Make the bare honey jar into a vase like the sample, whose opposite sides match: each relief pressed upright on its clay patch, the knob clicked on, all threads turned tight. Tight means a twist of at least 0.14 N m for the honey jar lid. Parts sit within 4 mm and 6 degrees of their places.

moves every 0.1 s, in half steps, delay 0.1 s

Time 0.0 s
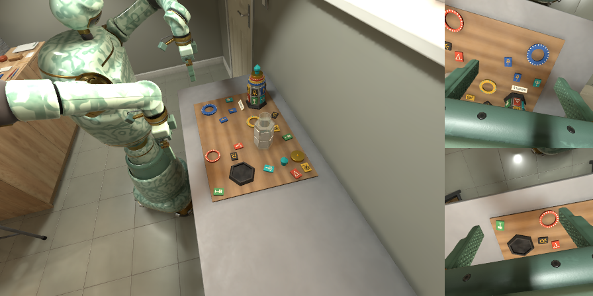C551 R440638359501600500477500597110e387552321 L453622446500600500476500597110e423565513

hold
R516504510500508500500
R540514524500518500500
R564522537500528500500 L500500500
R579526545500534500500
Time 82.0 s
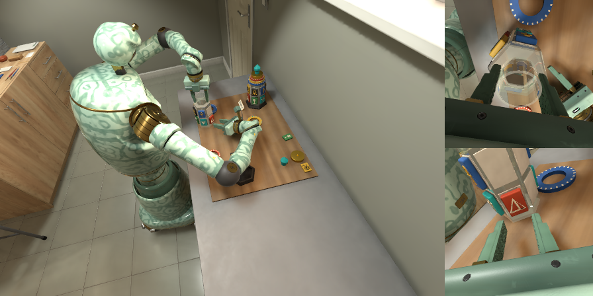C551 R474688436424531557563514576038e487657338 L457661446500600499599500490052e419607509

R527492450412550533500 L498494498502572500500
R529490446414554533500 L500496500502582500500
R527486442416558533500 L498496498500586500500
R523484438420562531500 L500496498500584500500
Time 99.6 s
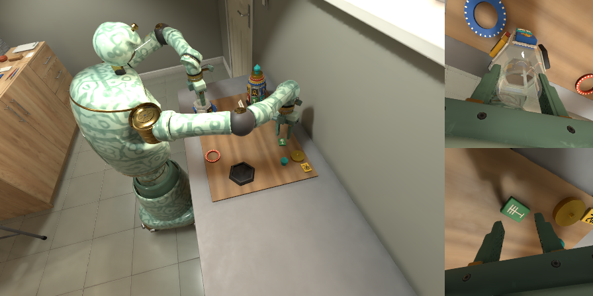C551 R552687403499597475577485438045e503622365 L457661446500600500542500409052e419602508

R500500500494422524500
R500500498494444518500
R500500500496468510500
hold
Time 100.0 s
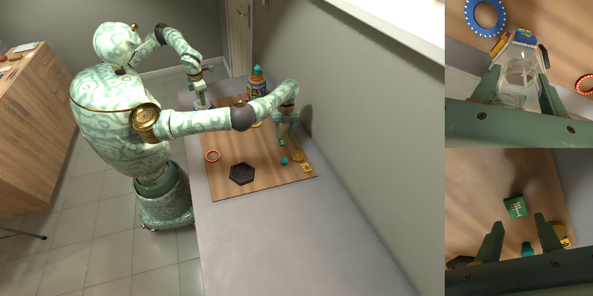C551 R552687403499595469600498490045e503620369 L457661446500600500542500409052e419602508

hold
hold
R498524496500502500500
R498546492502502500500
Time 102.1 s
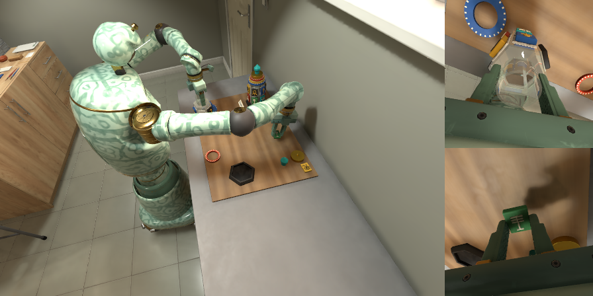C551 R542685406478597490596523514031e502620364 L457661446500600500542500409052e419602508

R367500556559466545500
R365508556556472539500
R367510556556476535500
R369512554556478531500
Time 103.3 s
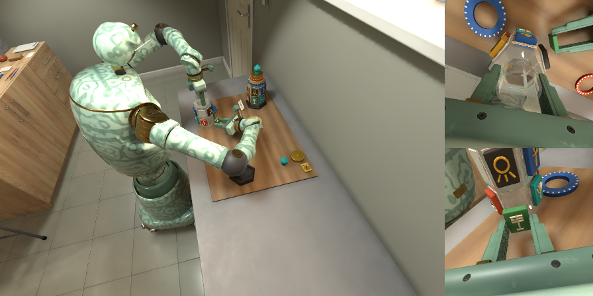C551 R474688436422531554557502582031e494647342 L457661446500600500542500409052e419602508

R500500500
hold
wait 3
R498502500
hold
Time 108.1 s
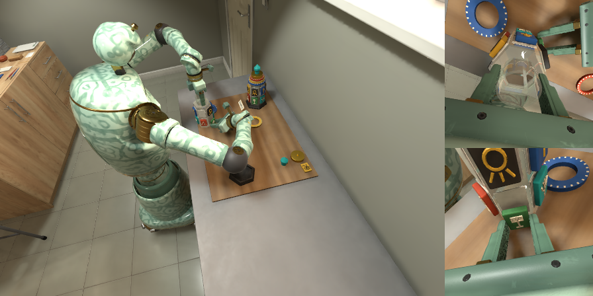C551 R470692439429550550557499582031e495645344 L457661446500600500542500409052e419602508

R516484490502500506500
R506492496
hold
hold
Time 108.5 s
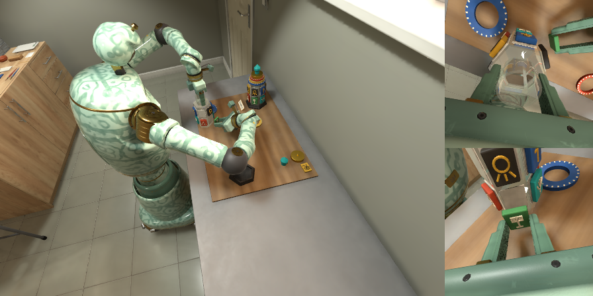C551 R475688436428548550557500582031e494643342 L457661446500600500542500409052e419602508

hold
R484500512502498500500e504498510
R470498522504498502500
R468498522
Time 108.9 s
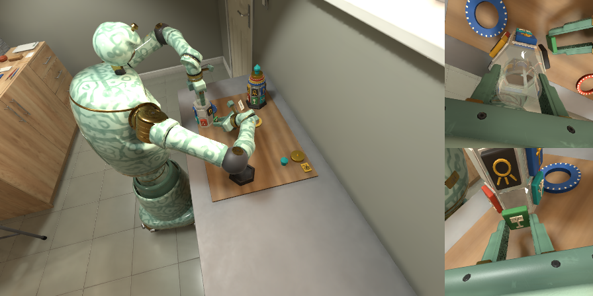C551 R472688438427547550556500583031e494643342 L457661446500600500542500409052e419602508

R476498516
R480500512
R484500510
R490500506
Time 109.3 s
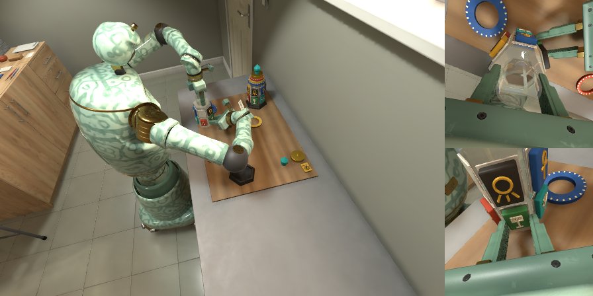C551 R468687441427547550556499583031e495644345 L457661446500600500542500409052e419602508

hold
hold
R498500500
R504500496
R516500488
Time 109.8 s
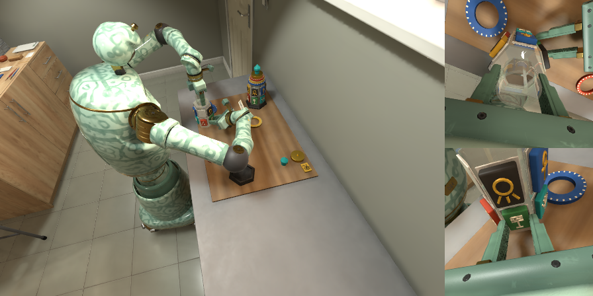C551 R468687441427547550557499582031e495644345 L457661446500600500542500409052e419602508

R526500482
R520500486
R508500494
hold
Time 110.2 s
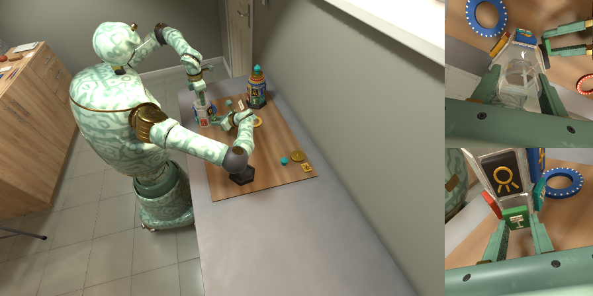C551 R471687439427546550556499583031e495644343 L457661446500600500542500409052e419602508

hold
R496504502
R490508506
R484506510
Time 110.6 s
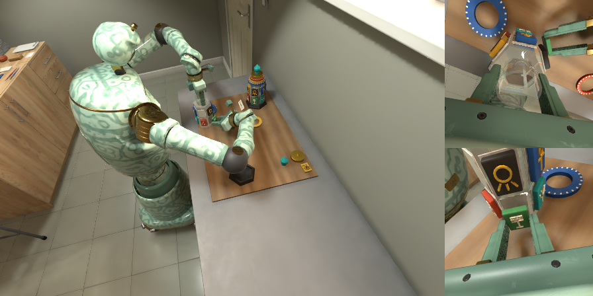C551 R471688439427546550556499583031e495644343 L457661446500600500542500409052e419602508

R482502512
R480500512
R482500510
hold
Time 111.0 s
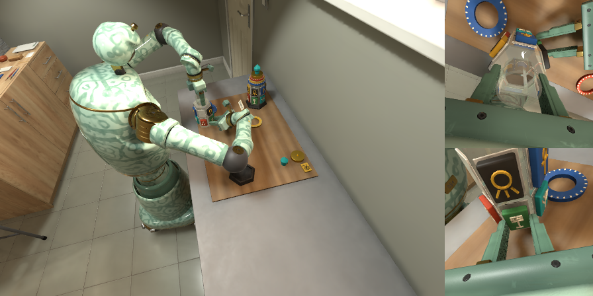C551 R468689441427546550556500583031e495645345 L457661446500600500542500409052e419602508

hold
hold
R490498506500498500510
R490498506500498500507
R492500504
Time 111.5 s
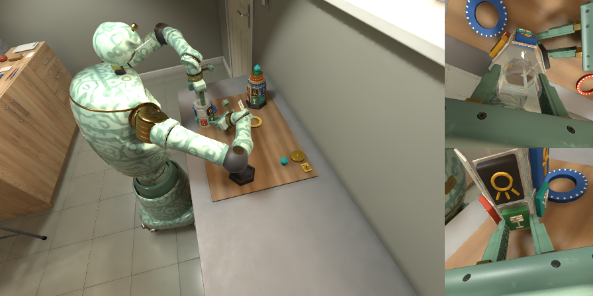C551 R467688441427547550556499583039e495645345 L457661446500600500542500409052e419602508

hold
hold
hold
R520500486
R544498470496502502500
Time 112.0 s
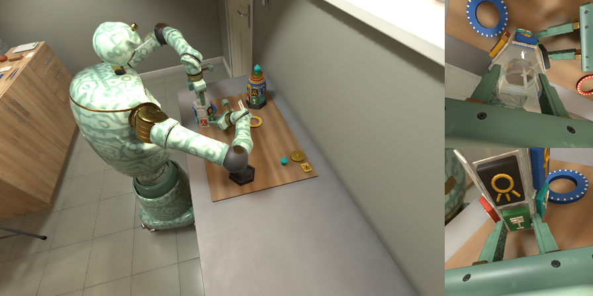C551 R467689441427547550556499583038e495645345 L457661447499600500543501410052e419602508

R554490463472516508500 L502496498
R548480465446530517500 L502486496500496500500
R552472461430544521500 L500484498500472498500
R563470453422552521500 L496488500500446498500
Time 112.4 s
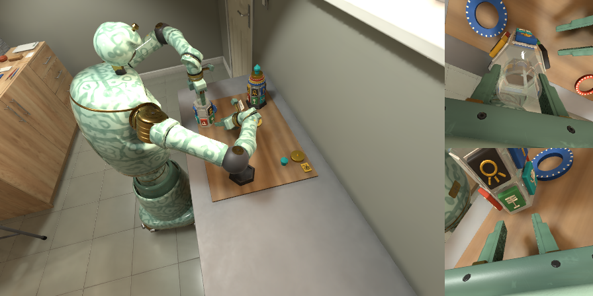C551 R478686434430553548567524570038e495641341 L458660446499600500545500411052e419602507

R577470441420558519500e498448478 L496494500500426500500
R587472435422560519500 L498496500500418500500
R597472429426564517500 L498496498502414500500
R599474425430566515500 L496496498502418500500
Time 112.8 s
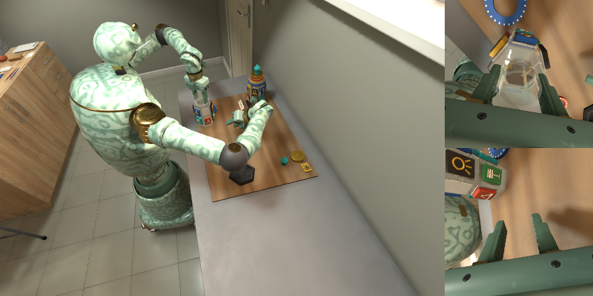C551 R495680422440569541578561513038e494631336 L457659446500600500585500447052e419603508

R601476423436568511500 L498496498500432500500
R603480421440568509500 L498498500500450500500
R603484421442568509500 L498502500500474500500
R603486421444570507500 L498506500
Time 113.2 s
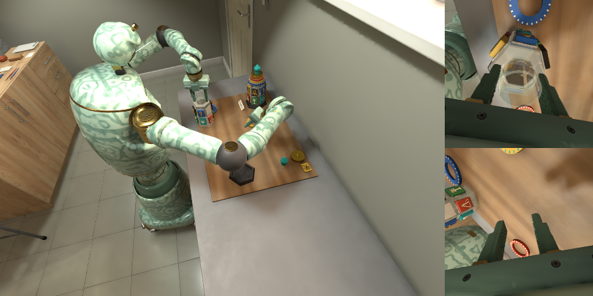C551 R514675407451580535566560455038e493625334 L457659446499600501599501487052e419605508

R605490421446574505500 L498510500
R605494419448578503500 L498512500500500500500
R605498421450582499500e514478532
R607504421452586497500 L500510498e504516500
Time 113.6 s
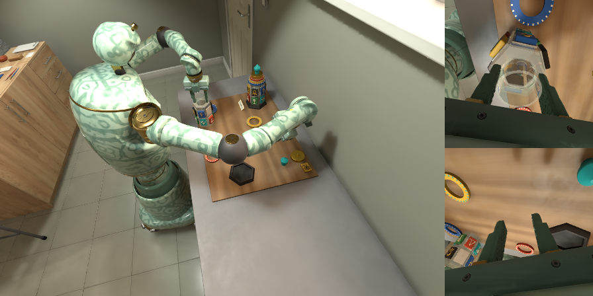C551 R535673391462589526525537411038e495622337 L457661446500600500600500490052e419606509

R601510425456588495500 Le504516500
R593518429458590492500
R585526437462592488500
R573534445466594486500
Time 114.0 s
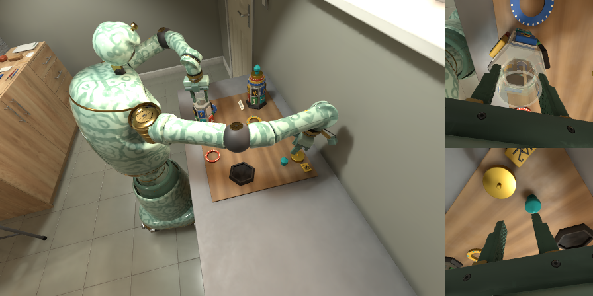C551 R558675373479597514456504410038e498620347 L457661446500600500600500491052e420608509

R559544455470594484500
R548548465476592482500
R532546480482576482500
R516538490488554486500
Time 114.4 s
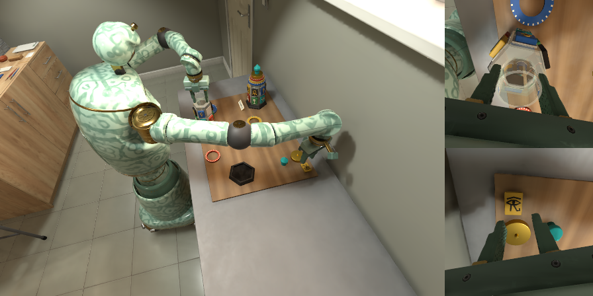C551 R568683365493600505413496451038e500624353 L457661446500600500600500491052e420608509

R506522496494530492500
R502508498
hold
hold
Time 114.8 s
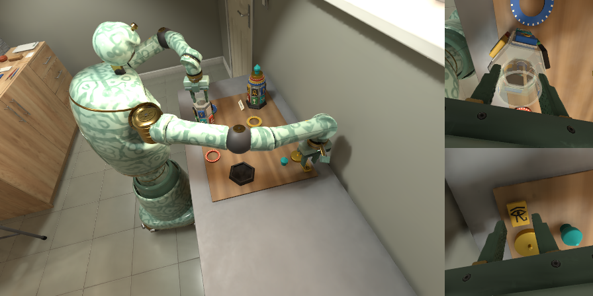C551 R570688364500600500403500475038e500626350 L457661446500600500600500491052e420608509

R500524500500502500507
R500544502502502500500
R500546502
R500530500
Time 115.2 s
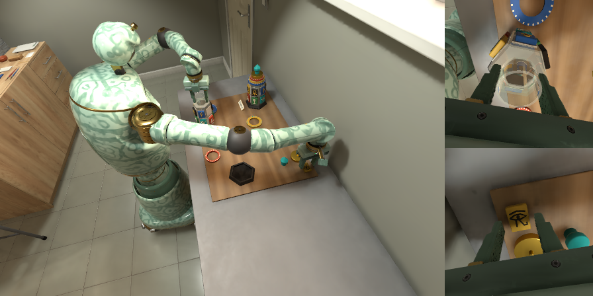C551 R570694364500600501403500476045e500628351 L457661446500600500600500491052e420608509

R500514500
R500504500
hold
hold
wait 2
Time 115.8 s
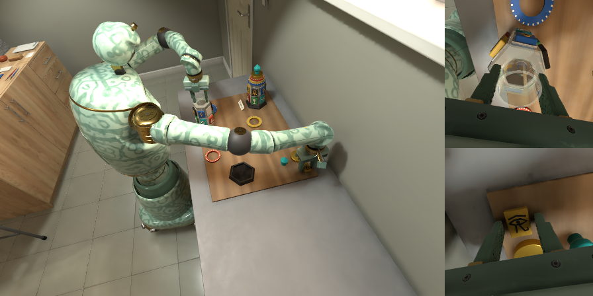C551 R570696364500600501403500476045e500630352 L457661446500600500600500491052e420608509

R502500498
hold
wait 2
R500498500500500500460
R500498500500500500460
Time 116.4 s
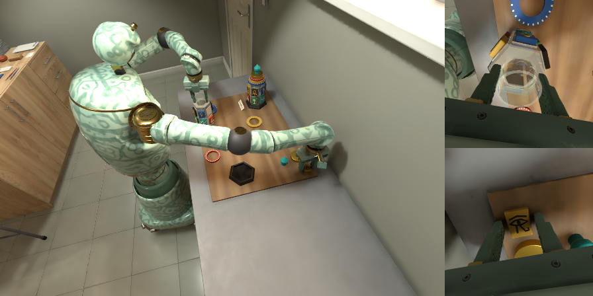C551 R570697364500600501403500476045e500630352 L457661446500600500600500491052e420608509

R500500500500500500460
R500500500500500500490
R500488500500500500490
R500464498500500500490
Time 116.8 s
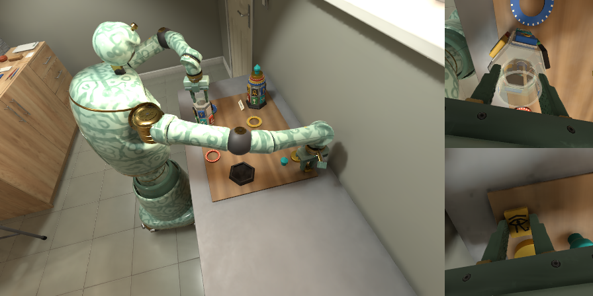C551 R570696364500600501403500476031e500630352 L457661446500600500600500491052e420608509

R488448496504484506500
R468450490512456514500
R446458493522430522500
R426460499530414524500
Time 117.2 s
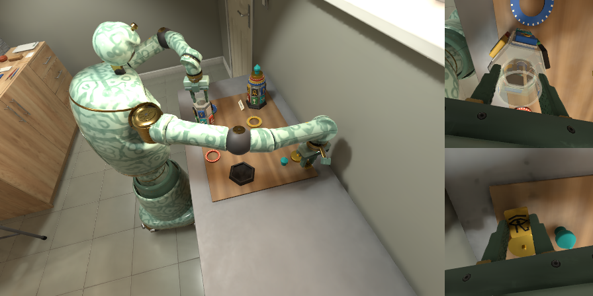C551 R569689364497600503405498468031e499626348 L457661446500600500600500491052e420608509

R410462513536408522500
R400464525542408520500
R394468539548410517500
R389472551554412513500
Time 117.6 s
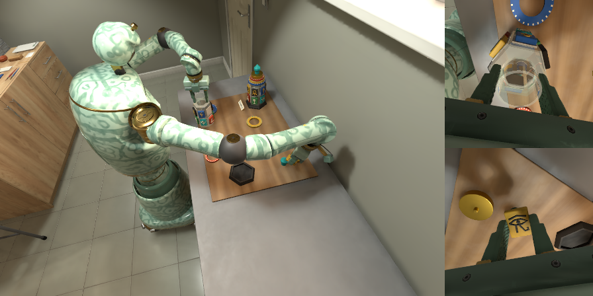C551 R550679366475595518449503414031e494622337 L457661446500600500600500491052e420608509

R383476559560416509500
R381478565564420507500
R383482571568424503500
R387486577570428499500
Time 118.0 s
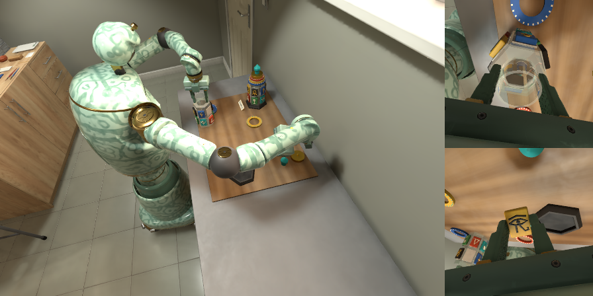C551 R527674377454583533505539408031e488623326 L457661446500600500600500491052e420608509

R389488581574434497500
R391490585578438495500
R395492587582442493500
R399494591586448489500e508510510
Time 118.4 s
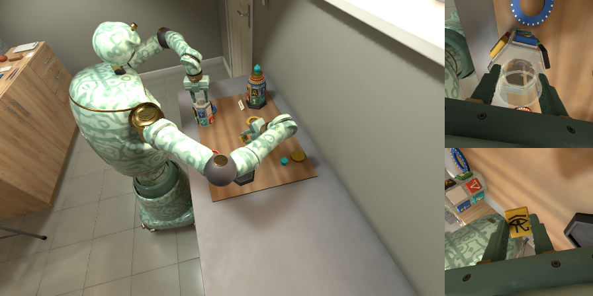C551 R504672394437564543544576452031e485626322 L457661446500600500600500491052e420608509

R407496593590452487500
R417498591594458485500
R427500589596464485500
R437502587598470483500
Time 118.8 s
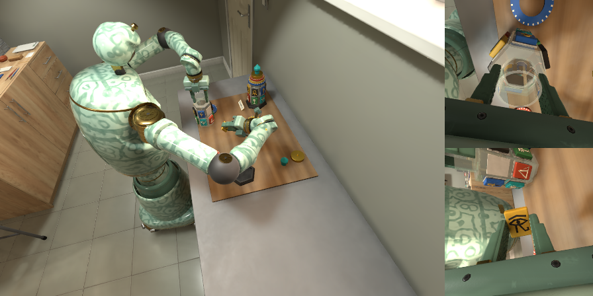C551 R486671411426544550557581513031e488629326 L457661446500600500600500491052e420608509

R453504583598478481500
R469506578600484481500
R483506566590490483500e517552556
R495504548572496485500
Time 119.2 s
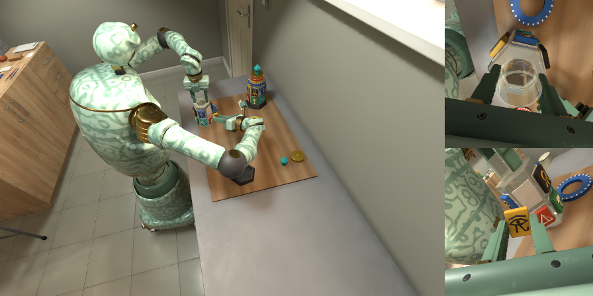C551 R475671428419517555557542571031e493639337 L457661446500600500600500491052e420608509

R500502528546500489500
R502502512522502496500
hold
hold
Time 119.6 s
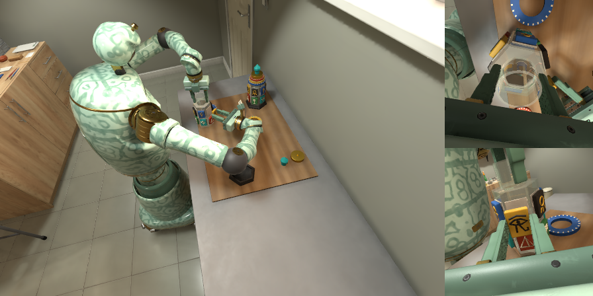C551 R473672437417499556556500583031e494646343 L457661446500600500600500491052e420608509

R500500500
R490500504500500502500
R476500512504500506500
R468500518506502506500
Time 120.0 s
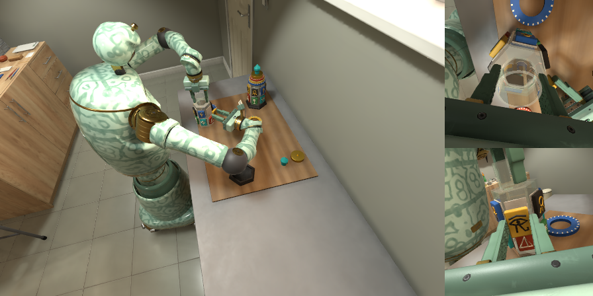C551 R473672438418499557557500582031e494646343 L457661446500600500600500491052e420608509

R472498518
R478500514
R482500512
R484500510
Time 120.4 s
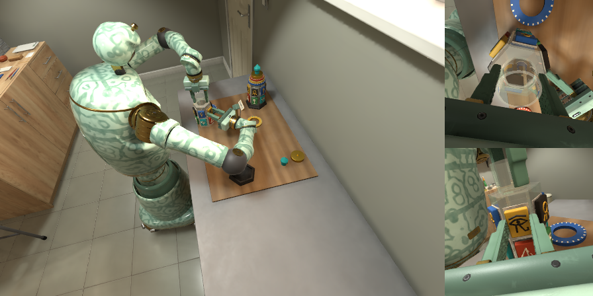C551 R467672441418495557557500582031e494648345 L457661446500600500600500491052e420608509

hold
hold
R484500508500500500510
R484500508500500500507
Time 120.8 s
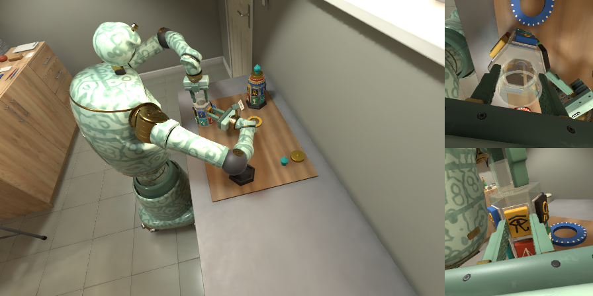C551 R467672441418495557557500582031e494648345 L457661447500600500600500491052e420608509

hold
hold
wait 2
R520500486
R548502467498500498500
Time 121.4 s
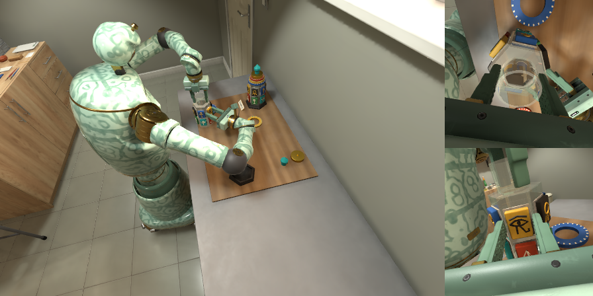C551 R466672442418495557557500582039e494649345 L457661447500600500600500491052e420608509

R571506449478502484500
R579508439458502468500e504432464
R587504429450502461500
R597502421452502463500
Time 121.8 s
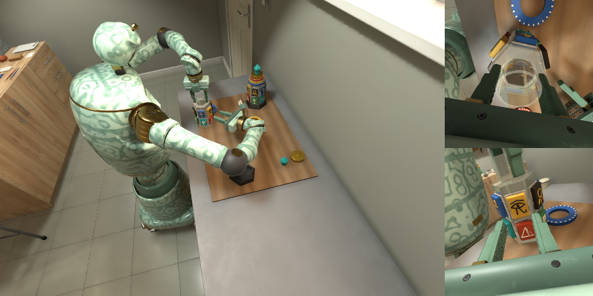C551 R476673434419507558558504581038e494641340 L457661446499600501600501491052e420607508

R603500413456506465500
R603498411460506466500
R603498409462506466500
R603498411462508468500
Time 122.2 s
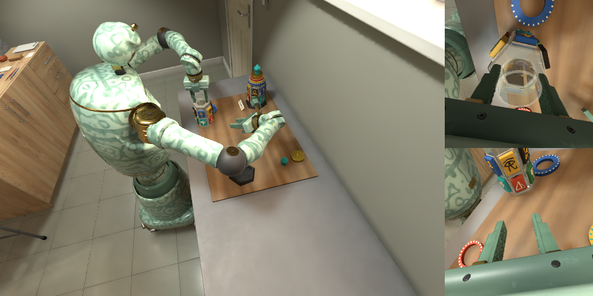C551 R499673415429550550564515575038e492631333 L457661446499600501600501491052e420608508

R605500409462510466500
R605502409462510466500e502468502
R605504407462510464500
R607508407460512460500
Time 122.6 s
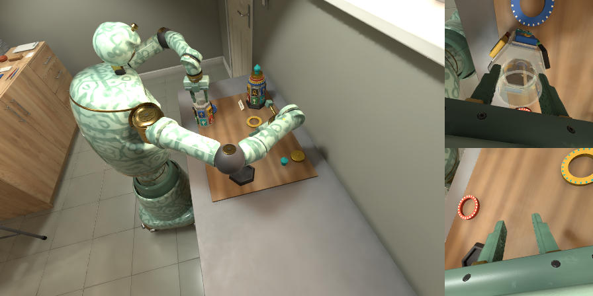C551 R520673396447576537573519565038e492625332 L457661446499600501600501491052e420608508

R609518405455518451500
R605528407451520445500
R577534431457518448500
R548534461466516456500
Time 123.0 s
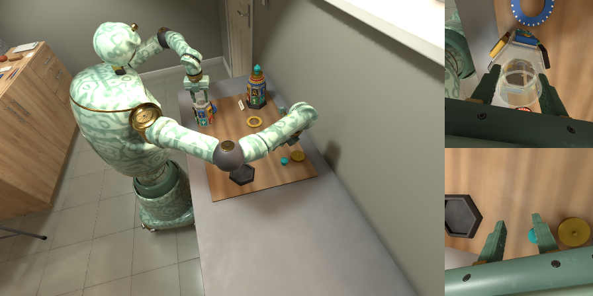C551 R542676377479597515586511550038e491621331 L457661446499600501600501491052e420608508

R520524484480510474500
hold
R502502498
hold
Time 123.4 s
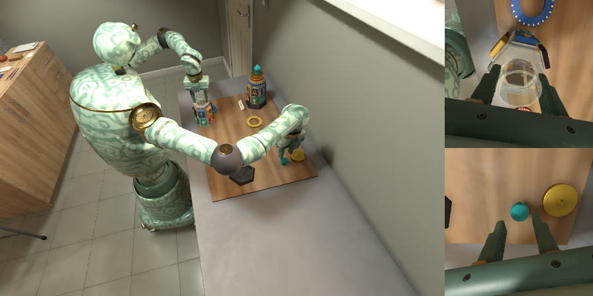C551 R548681372499600500591501542038e490622329 L457661446499600501600501490052e420608508

R500504500500498500510
R500524500
R502546500502500498500
R502554500
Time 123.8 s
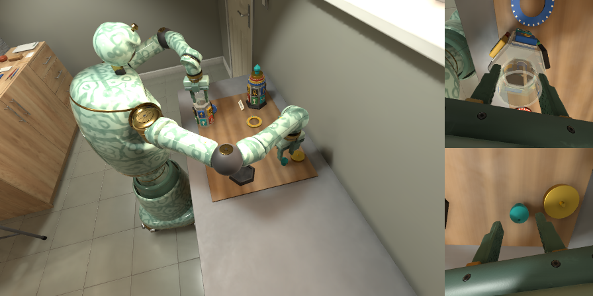C551 R548684372500600500590500543048e490623329 L457661446499600501600501490052e420608508

R500546500
R500534500
R500522498
R500512498
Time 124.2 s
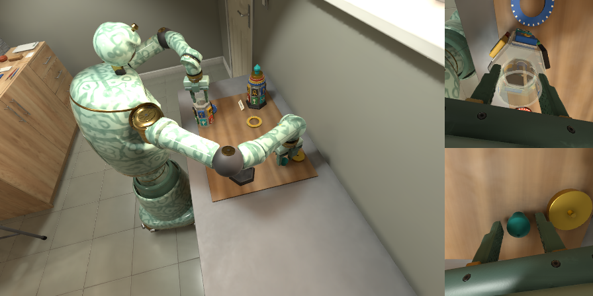C551 R549693372500600500590499543048e490626330 L457661446499600501600501490052e420608508

R500504500
hold
hold
R500500498500500500460
R500500498500500500460
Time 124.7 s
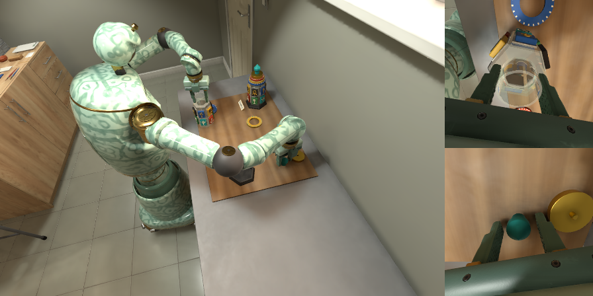C551 R548694372501600500590499543048e490626330 L457661446499600501600501490052e420608508

R500500500500500500460
R500500500500500500490
R500496500500500500490
R502472500500500500490
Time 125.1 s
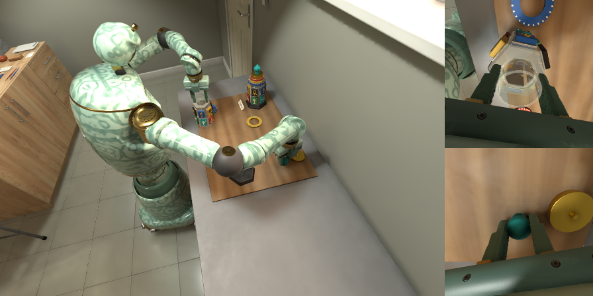C551 R548694372501600500590499543030e490626330 L457661446499600501600501490052e420608508

R504446502
R520442508
R540452516498502502500
R560472527498504502500
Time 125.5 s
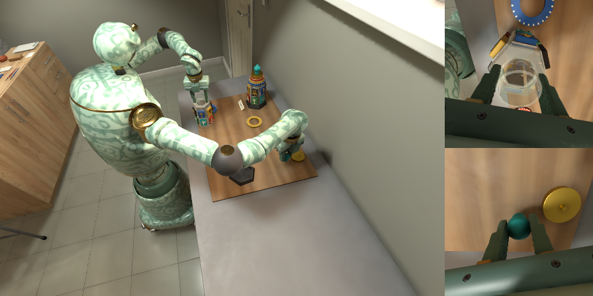C551 R550685372501600501590499543030e491624330 L457661446500600501600501491052e420608508

R570490533498504500500
R558508527
R540518516500502498500
R520516506
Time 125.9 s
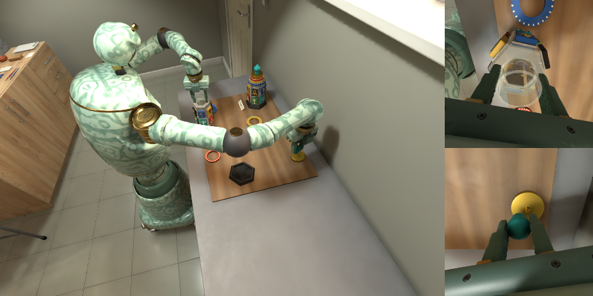C551 R562682379499600500591501541030e498623346 L457661446499600500600501490052e420608508

hold
hold
hold
R498506502
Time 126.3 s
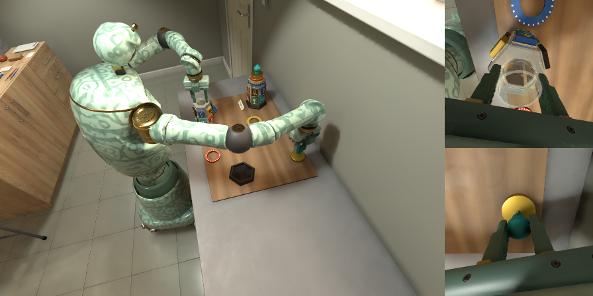C551 R565684379500600500592500540030e499624349 L457661446499600501600501490052e420608508

R498512506
R498516502
R500516494
R502518490
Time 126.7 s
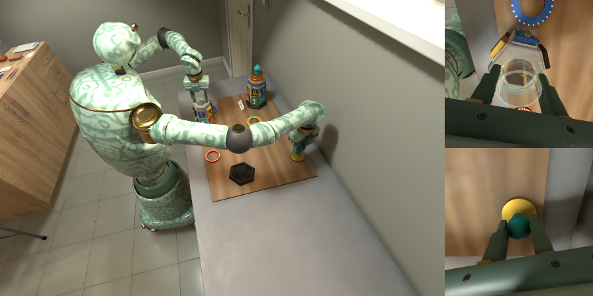C551 R564686380500600500592500540030e499625349 L457661446499600500600501490052e420608509

R504518490
R502512494
hold
hold
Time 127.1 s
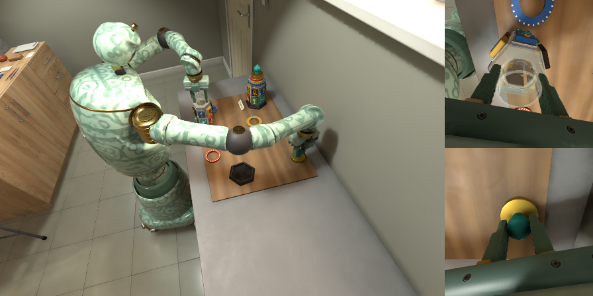C551 R565690378500600500592500540030e499626349 L457661446499600500600501490052e420608509

hold
R500510500
R500520498
R500522500
